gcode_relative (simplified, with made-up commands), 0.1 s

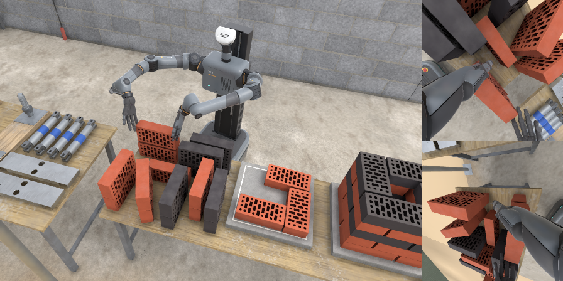R 736 -231 329, 48 87 -6, 8 -12 -99, 27, tips 58 103 74, 33 139 101, 6 153 102, -24 158 74. L 668 -71 312, 28 -89 -35, -8 -39 92, 32, tips 58 -103 74, 33 -143 96, 6 -161 90, -23 -152 86. Base. Camera 1647 683 1455, -63 -30 -72, -47 88 5

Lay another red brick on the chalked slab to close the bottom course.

T1 G91 G1 X0.0 Y0.0 Z0.0 A0.0 B0.0 C0.0 S26.9
T1 M100 (middle) 0.0 0.2 -1.2
T1 M100 (ring) 0.5 -2.5 1.6
T2 G91 G1 X0.0 Y0.0 Z0.0 A0.0 B0.0 C0.0 S16.9
T2 M100 (middle) 0.0 1.4 1.0
T2 M100 (ring) -0.8 -0.9 -0.7
